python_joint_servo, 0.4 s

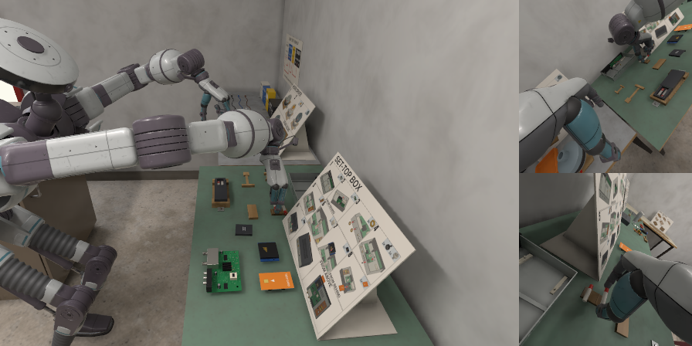R joints 141 5 -114 68 -91 105 -40, 864 7 44, 0 -1 -100, 12 -99 1, 24, tips 21 27 154, 22 89 155, 8 55 85. L joints 148 84 -89 124 88 -73 27, 624 379 203, 0 0 -100, -97 26 0, 68, tips 21 2 153, 21 -118 154, 9 -54 92. Torso joints 270. Camera 765 -861 655, 4 87 -49, 100 -1 5
right.servo_j([2.464, 0.091, -1.987, 1.193, -1.589, 1.829, -0.695])
right.gripper.move(0.024)
right.move_thumb(0.021, 0.027, 0.154)
right.move_index(0.022, 0.089, 0.155)
right.move_middle(0.008, 0.055, 0.085)
left.servo_j([2.583, 1.468, -1.561, 2.158, 1.534, -1.278, 0.465])
left.gripper.move(0.068)
left.move_thumb(0.021, 0.002, 0.153)
left.move_index(0.021, -0.118, 0.154)
left.move_middle(0.009, -0.054, 0.092)
torso.move(0.270)

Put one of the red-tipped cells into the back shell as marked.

right.servo_j([2.483, 0.041, -1.974, 1.110, -1.455, 1.944, -0.506])
right.gripper.move(0.009)
right.move_thumb(0.021, 0.030, 0.153)
right.move_index(0.022, 0.086, 0.154)
left.servo_j([2.582, 1.469, -1.562, 2.158, 1.534, -1.276, 0.464])
